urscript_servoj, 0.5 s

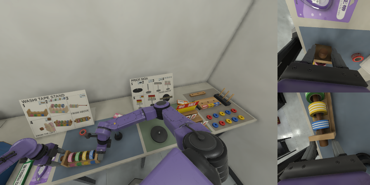R joints 60 30 94 103 51 78 -9, 405 19 859, -8 35 -93, 83 -49 -26, 50. L joints 87 44 66 81 -50 -74 -71, 527 222 859, -14 -23 -96, 86 -51 0, 53. Torso joints 816. Base. Head -38 42. Camera 116 -51 1539, 59 -45 -67, -61 -79 0
servoj([1.0439, 0.5216, 1.6350, 1.7903, 0.8929, 1.3657, -0.1584]) # right
rq_move(119) # right
servoj([1.5208, 0.7617, 1.1461, 1.4087, -0.8690, -1.2981, -1.2307]) # left
rq_move(112) # left
set_torso([0.816])
set_base([0.000, 0.000, 0.0000])
set_head([-0.6551, 0.7350])

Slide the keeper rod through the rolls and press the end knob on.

servoj([1.0630, 0.5425, 1.6375, 1.8150, 0.9093, 1.3888, -0.1718]) # right
rq_move(37) # right
servoj([1.5407, 0.7723, 1.1450, 1.4105, -0.8605, -1.3190, -1.2289]) # left
rq_move(39) # left
set_base([0.000, 0.000, 0.0002])
set_head([-0.6535, 0.7355])
